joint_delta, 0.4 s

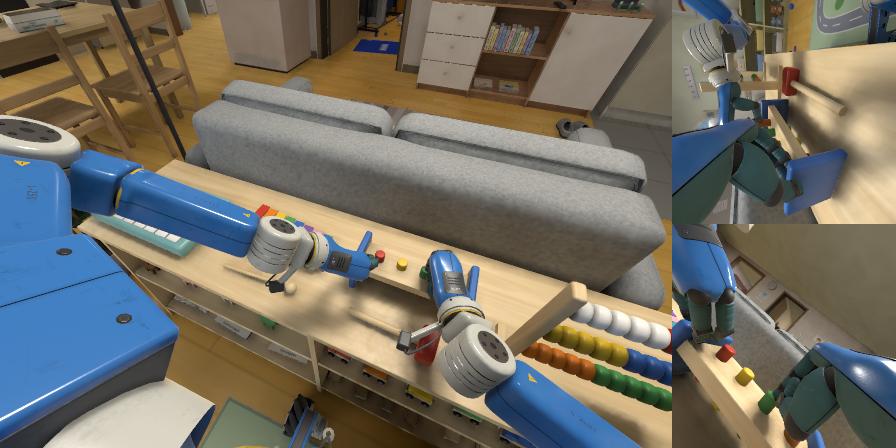R joints 22 39 -57 130 -26 -66 68, 503 -27 100, 59 16 -79, 76 21 61, 0, tips 21 44 81, 17 48 125, 7 43 74. L joints 63 76 -92 133 2 -24 17, 482 113 86, 72 -5 -69, 6 100 -1, 12, tips 15 -25 125, 21 -52 125, 4 -51 125. Torso joints 373. Camera 129 29 587, 63 25 -73, 37 -93 0

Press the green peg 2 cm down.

R510500504506520487490500t500500500i500501500m500500500 L499495492490504503498488t501486497i500506498m500504498 T499
